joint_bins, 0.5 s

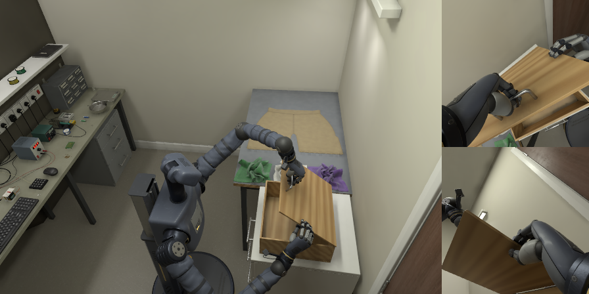R joints 46 27 -50 92 -140 -24 -115, 601 6 278, 17 97 20, 60 -26 75, 3, tips 15 37 124, 21 55 125, 3 55 126, -13 56 122, -28 59 110. L joints -52 146 83 80 104 -95 46, 541 166 360, -29 0 -96, -96 1 29, 0, tips 14 -45 122, 21 -52 125, 5 -51 124, -13 -51 122, -29 -56 110. Torso joints 591. Base. Camera 481 -882 1517, -18 72 -67, 98 18 -7

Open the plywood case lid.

128 128 128 128 128 128 128 0 128 128 128 128 128 128 128 128 128 128 128 128 128 128 128 128 128 128 128 128 128 128 113 126 154 134 129 110 130 128 114 129 129 114 127 129 115 127 128 128 128 128
